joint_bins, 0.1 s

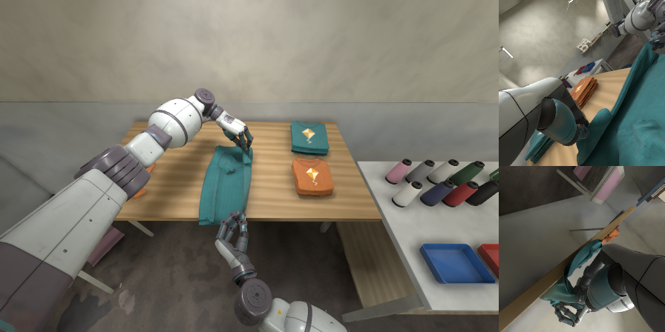R joints 17 25 -56 121 -63 -42 -34, 505 35 52, 96 -26 9, 27 92 -29, 0, tips 21 48 154, 31 61 154, 6 61 155. L joints 84 16 -57 44 112 -88 -105, 826 22 94, 0 -37 -93, 48 81 -33, 0, tips 20 -47 154, 28 -64 155, 6 -59 153. Torso joints 488. Base. Head 0 48. Camera 189 0 671, 67 0 -74, 0 -100 0

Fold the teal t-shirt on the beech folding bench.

130 126 125 127 131 122 114 0 128 128 128 128 128 128 128 128 128 128 127 129 123 129 125 124 0 128 128 128 128 128 128 128 128 128 128 128 128 128 128 128
